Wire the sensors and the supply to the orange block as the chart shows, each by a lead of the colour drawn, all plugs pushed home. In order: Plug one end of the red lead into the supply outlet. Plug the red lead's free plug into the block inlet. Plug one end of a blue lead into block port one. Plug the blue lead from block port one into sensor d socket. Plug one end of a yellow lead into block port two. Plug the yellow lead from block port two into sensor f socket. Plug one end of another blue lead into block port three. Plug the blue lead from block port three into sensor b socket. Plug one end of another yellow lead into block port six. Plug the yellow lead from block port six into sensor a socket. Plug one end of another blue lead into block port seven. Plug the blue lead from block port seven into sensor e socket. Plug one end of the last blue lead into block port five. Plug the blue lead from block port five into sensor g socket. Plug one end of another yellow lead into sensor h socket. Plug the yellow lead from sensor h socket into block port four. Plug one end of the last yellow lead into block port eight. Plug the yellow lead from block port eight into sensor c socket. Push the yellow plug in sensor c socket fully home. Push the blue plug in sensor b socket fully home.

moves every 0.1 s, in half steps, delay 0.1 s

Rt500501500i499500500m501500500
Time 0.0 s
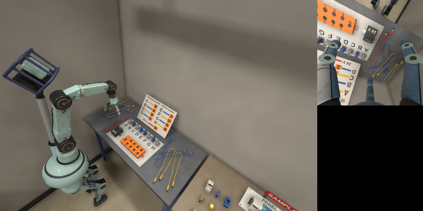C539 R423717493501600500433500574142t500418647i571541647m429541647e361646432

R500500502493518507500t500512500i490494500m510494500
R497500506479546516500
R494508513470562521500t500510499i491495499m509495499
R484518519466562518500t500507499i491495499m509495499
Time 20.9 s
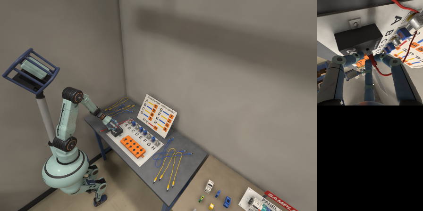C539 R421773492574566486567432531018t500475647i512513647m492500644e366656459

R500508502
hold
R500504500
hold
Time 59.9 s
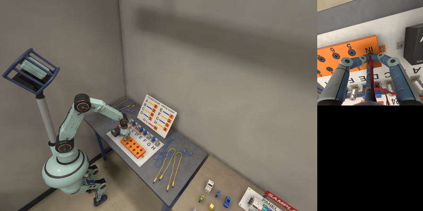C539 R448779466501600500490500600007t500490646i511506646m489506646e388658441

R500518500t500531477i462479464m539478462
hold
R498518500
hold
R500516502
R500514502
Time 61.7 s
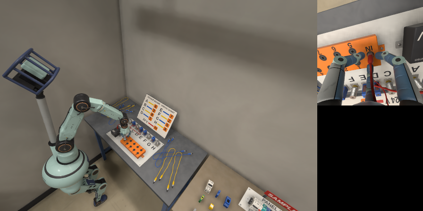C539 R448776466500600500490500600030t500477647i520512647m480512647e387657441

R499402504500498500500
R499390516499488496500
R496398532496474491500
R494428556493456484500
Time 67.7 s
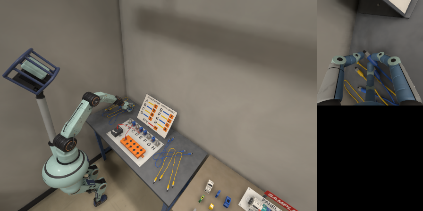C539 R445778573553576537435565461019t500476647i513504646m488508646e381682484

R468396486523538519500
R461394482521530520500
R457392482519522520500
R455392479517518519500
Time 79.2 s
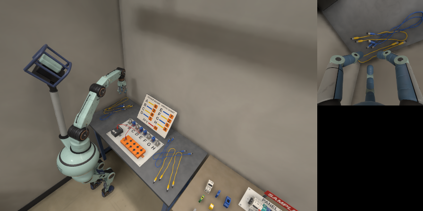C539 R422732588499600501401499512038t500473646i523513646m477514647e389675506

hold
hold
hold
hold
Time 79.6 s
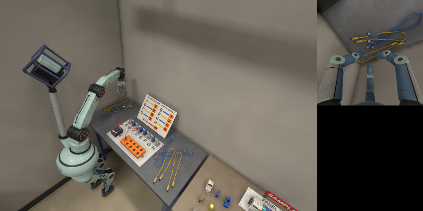C539 R421731587500600502401500512038t500473646i523513646m477514647e388675505

hold
R500500502497534504500
R501504508495568507500
R499518514494576509500
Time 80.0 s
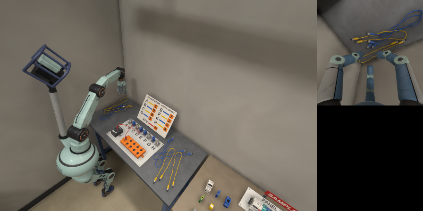C539 R421731587498600501404498529038t500473646i523513646m477514647e389678507

R497532518494574509500
R494550523492574509500
R493566525490574508500
R496590524491564506500
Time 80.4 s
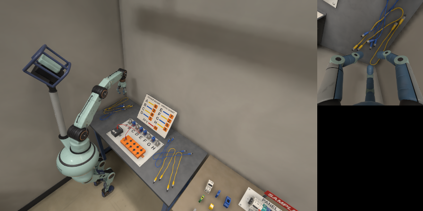C539 R420740591491600498436496576038t500473646i523513646m477514647e392687514

R499612518493552505500
R498620510493542503500
R499614504496534501500
R500592502498522502500
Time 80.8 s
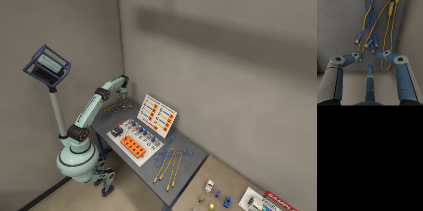C539 R419764595487599496469499595038t500473646i523513646m477514647e394694517

R500564502
R500542502500502500500
R500528500
R500514500
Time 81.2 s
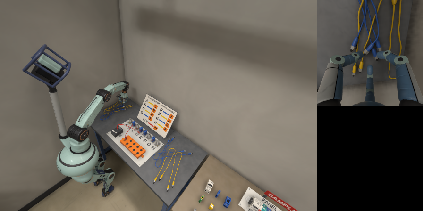C539 R419777595486599496476500597038t500473646i523513646m477514647e395698519

hold
hold
R500500500
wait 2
R500514498500494500500
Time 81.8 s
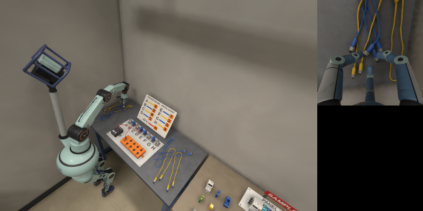C539 R419778595486599496475500597038t500473646i523513646m477514647e395698519

R499526496500490500500
R499532496
R498530498500498500500
R500528500
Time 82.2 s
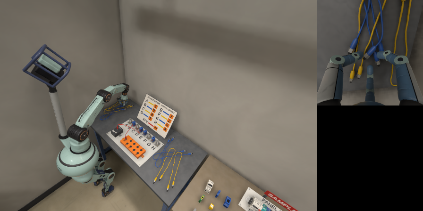C539 R419784594486599496471500596038t500473646i523513646m477514647e395699519

R500524500
R500518500
R500514500
R500508500
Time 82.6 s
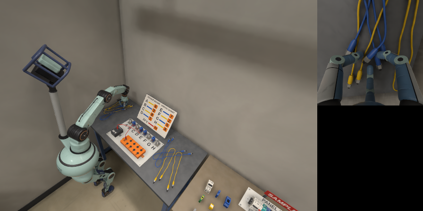C539 R419789594486599496471500596038t500473646i523513646m477514647e395701520

hold
hold
hold
Rt500505500i496498500m504497500
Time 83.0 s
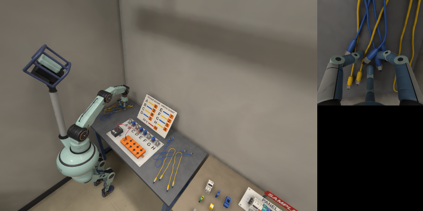C539 R419789594487599496471500596038t500473646i523513646m477514647e395701520

hold
Rt500505500i496497500m504497500
Rt500505500i501500500m505498500
Rt500505500m505498500
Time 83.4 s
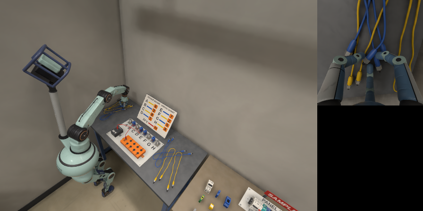C539 R419789594486599496471500596027t500479647i520511647m481511647e395701520

Rt500505500m505498500
Rt500505500m505497500
Rt500501499i498499499m502499499
Rt500512494i484491493m515490491
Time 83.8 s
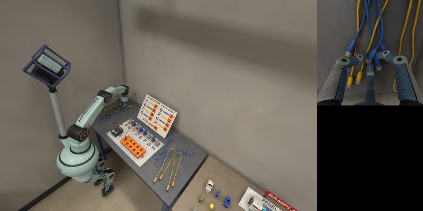C539 R419789594486599496471500596024t500483647i522512647m485510647e395701520

Rt500523487i471483483m528483480
Rt500530481i465480474m534479470
Rt500527483i474484480m529480475
Rt500523486i481487486m522483481
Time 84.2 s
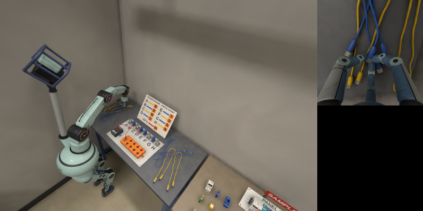C539 R419789594486599496471500596007t500485646i507508641m496508642e395701520

Rt500524486m518484484
Ri483487488
hold
hold
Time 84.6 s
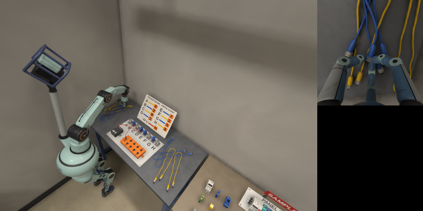C539 R419789594486599496471500596007t500485646i508508641m496508642e395701520

hold
hold
hold
hold
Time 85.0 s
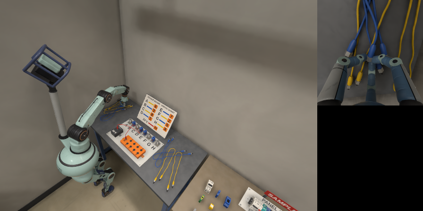C539 R419789594486599496471500596007t500485646i508508641m496508642e395701520

hold
hold
hold
hold
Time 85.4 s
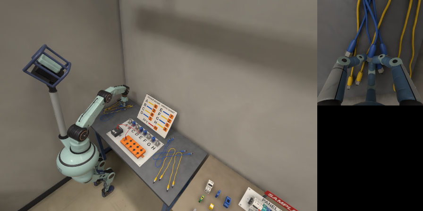C539 R419789594486599496471500596007t500485646i508508641m497507642e395701520

hold
hold
hold
hold
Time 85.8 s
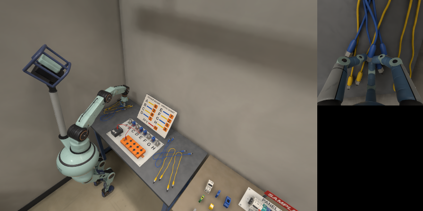C539 R419789594486599496471500596007t500485646i508508641m497507642e395701520

hold
hold
hold
hold
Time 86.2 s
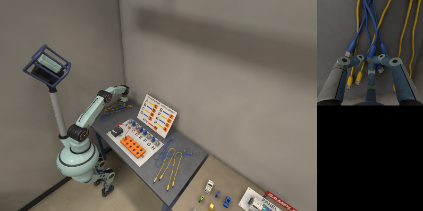C539 R419789594487599496471500596006t500485646i508508642m497507642e395701520

hold
hold
hold
hold
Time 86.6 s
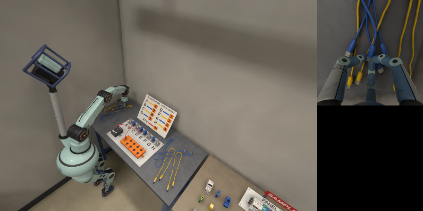C539 R419789594487599496471500596006t500485646i508508642m498506641e395701520

hold
hold
R500490500
R500476500
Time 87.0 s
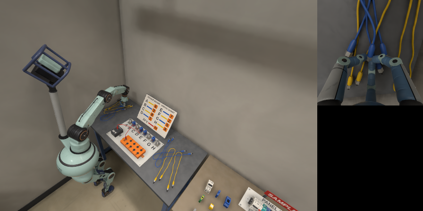C539 R419789594486599496471500596007t500485646i509508642m498507641e395701520

R500460500
R500446500502500500500
R500440498510502502500
R498440491519506506500
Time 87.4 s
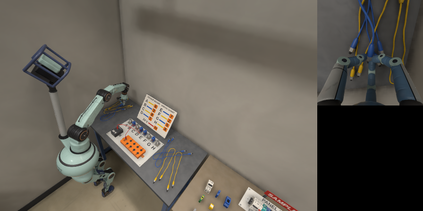C539 R419778595486599499471497596007t500484646i509507642m498507641e395695517

R491436480523508506500
R483430468524508504500t500526484i479486484m518484483
R475422457522508504500
R469418449517508505500t500528483i478485482m520483481
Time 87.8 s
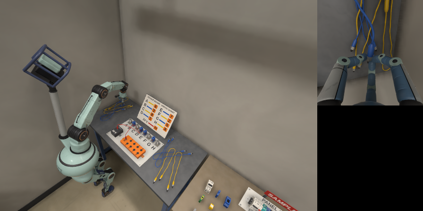C539 R415763589483597518478479595007t500484646i509507642m498507641e392674503

R467414445514506503500t500530480i475483478m523481477
R466412445512506502500t500533477i472482474m525480473
R465410447512504502500
R467406447514504501500
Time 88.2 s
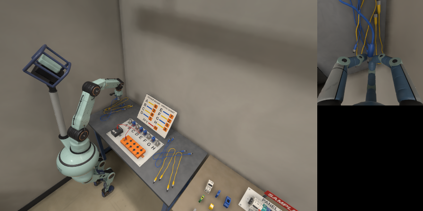C539 R409746578482594528482469593006t500485646i509507642m498507641e386661488

R470402452514504499500
R470398454516502499500
R471398458521502498500
R475396461523504496500
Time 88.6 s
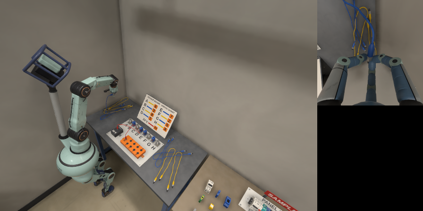C539 R401721567485589543484455588006t500485646i509507642m498507641e374647463

R476388463523502496500t500531479i474483477m522481477
R478386467523502498500t500526484i480486484m517484484
R481382472523502496500
R484382475523502494500t500529481i476484480m520482480
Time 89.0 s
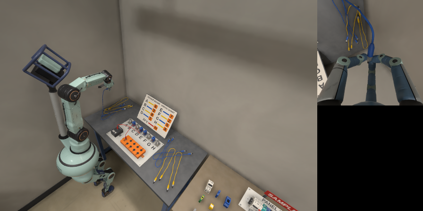C539 R397699560488581557485442580006t500485646i509507642m498507641e367644449

R486378477525500495500t500525486i481487486m516485486
R487376481527500497500
R488378486527502497500t500526484i479486484m517484484
R492378488525502495500
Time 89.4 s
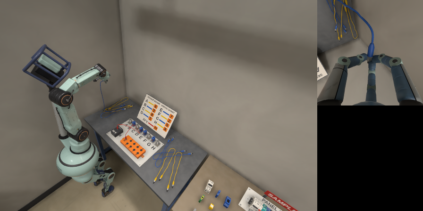C539 R394671556492569572483428567007t500484646i509507642m498507641e361644436

R494376491525502495500t500525485i481487485m516485485
R495376493527502495500
R497378493527502495500t500528483i478485482m519483482
R497376495527502495500t500531480i474483478m522482478
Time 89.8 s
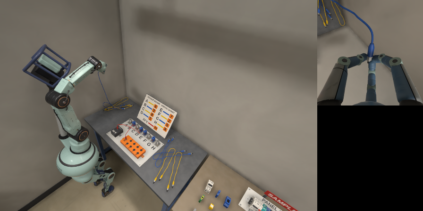C539 R393640554496552585480416550007t500485646i509507642m498507641e358644431

R498380498527502495500t500533477i472482474m525480474
R498378498529502495500
R500382498531500496500m524480474
R500388500531500496500
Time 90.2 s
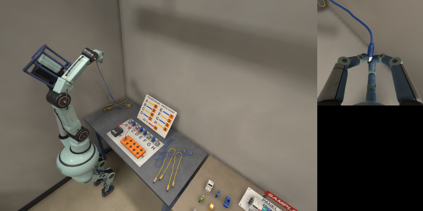C539 R393616553499536593478409535006t500485646i509507642m499506641e358644433

R500408502527502497500
R500430502522502500500
R500454500522502502500
R500472500519502506500
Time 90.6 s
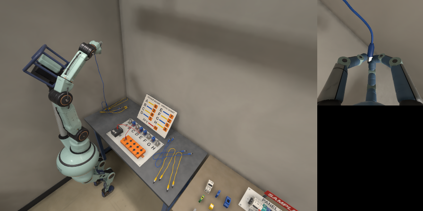C539 R393596554500516599477404516006t500485646i509507642m499506641e360644435

R500486500513500505500
hold
hold
hold
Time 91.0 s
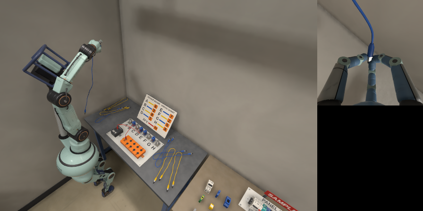C539 R393594554500510599479403510006t500485646i509507642m499506641e359644434

hold
hold
hold
hold
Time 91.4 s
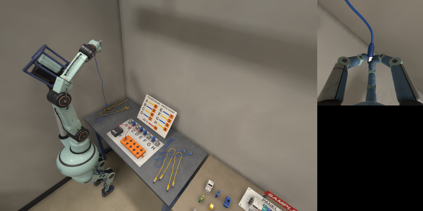C539 R393594554500510599479403510006t500485646i509507642m499506641e359644434

hold
hold
hold
hold
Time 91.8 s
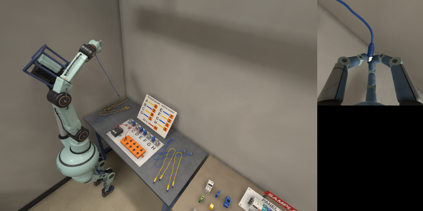C539 R393594554500510599479403510006t500485646i509507642m499506641e359644434

hold
hold
hold
hold
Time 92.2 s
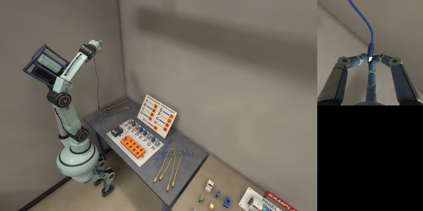C539 R393594554500510599479403510006t500485646i509507642m499506641e359644434

hold
hold
hold
hold
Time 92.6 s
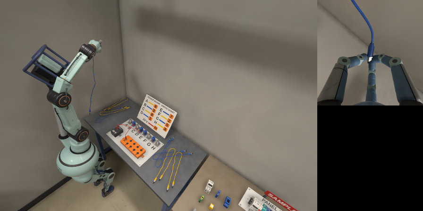C539 R393594554500510599479403510006t500485646i509507642m499506641e359644434

hold
hold
hold
hold
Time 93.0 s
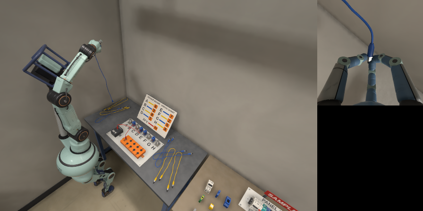C539 R393594554500510599479403510006t500485646i509507642m499506641e359644434

hold
hold
hold
hold
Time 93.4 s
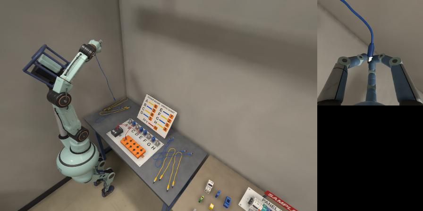C539 R393594554500510599479403510006t500485646i509507642m499506641e359644434

hold
hold
hold
hold
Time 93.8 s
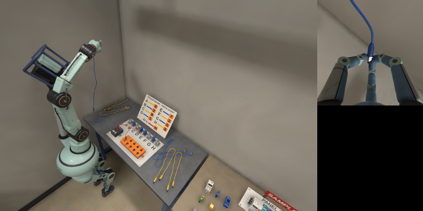C539 R393594554500510599479403510006t500485646i509507642m499506641e359644434

hold
hold
hold
hold
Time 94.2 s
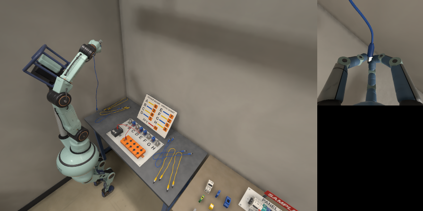C539 R393594554500510599479403510006t500485646i509507642m499506641e359644434

hold
hold
hold
hold
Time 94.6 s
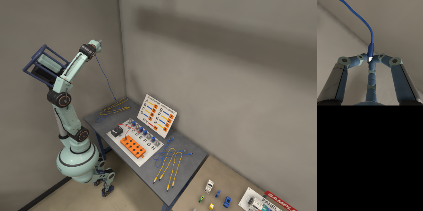C539 R393594554500510599479403510006t500485646i509507642m499506641e359644434

hold
hold
hold
hold
